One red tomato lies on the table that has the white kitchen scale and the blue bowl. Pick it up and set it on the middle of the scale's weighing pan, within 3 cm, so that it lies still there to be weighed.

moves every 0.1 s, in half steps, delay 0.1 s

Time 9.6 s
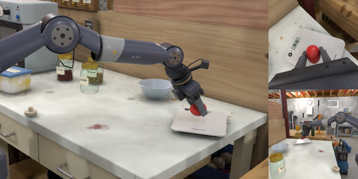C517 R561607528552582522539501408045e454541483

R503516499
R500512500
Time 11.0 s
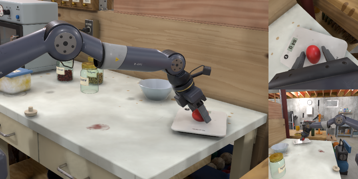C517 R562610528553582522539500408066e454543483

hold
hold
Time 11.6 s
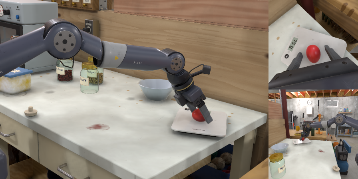C517 R561608528553582522539500408089e453540482

R472432488
R465424485
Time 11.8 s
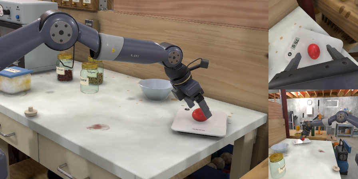C517 R558601526553582522539500408092e450533481

R463422484
R463428484
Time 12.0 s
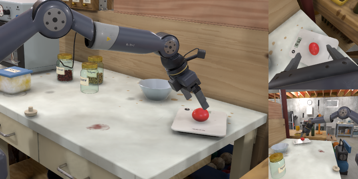C517 R554592525553582523539500408092e446524480

R470446487
R478462491
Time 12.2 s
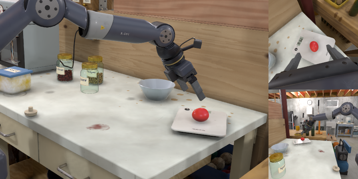C517 R551586523553582522539500408092e443519478

R487478496
R493490496
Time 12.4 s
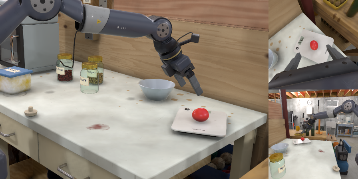C517 R549583523553582522539500408092e442517478

R496496498
R498498499
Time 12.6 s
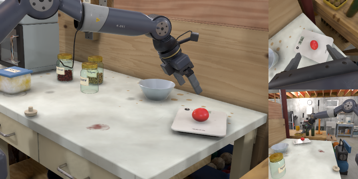C517 R549583523553582522539500408092e442516478

hold
hold
hold
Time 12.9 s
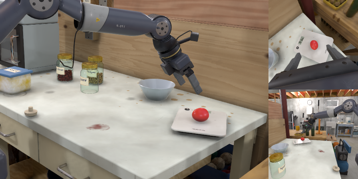C517 R549583523553582522539500408092e442517478

hold
R497498501
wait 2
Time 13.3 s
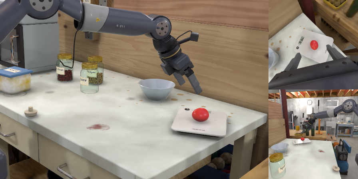C517 R549583523553582522539500408092e442517478

hold
hold
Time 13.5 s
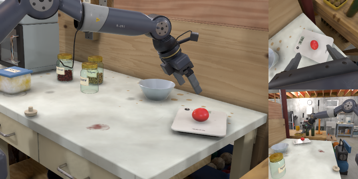C517 R549583523553582522539500408092e442517478

hold
hold
